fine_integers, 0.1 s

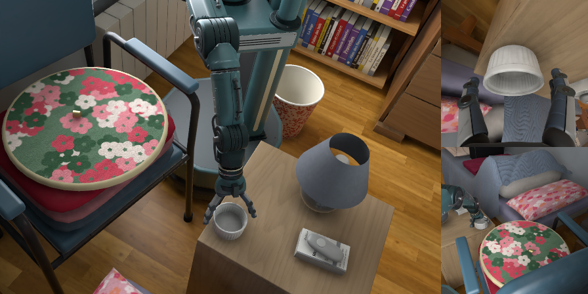R 184 565 541, 0 44 -90, -100 2 0, 106, tips 0 -64 122, 10 62 124, -10 63 123. Camera 474 1007 1468, -28 -56 -78, -95 28 14
18406,56533,54133,-19548,19868,4513,10590,0,-6378,12206,967,6231,12352,-967,6290,12325

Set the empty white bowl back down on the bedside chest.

18399,55904,56844,-19557,19867,4510,10590,0,-6309,12174,967,6200,12349,-967,6281,12332
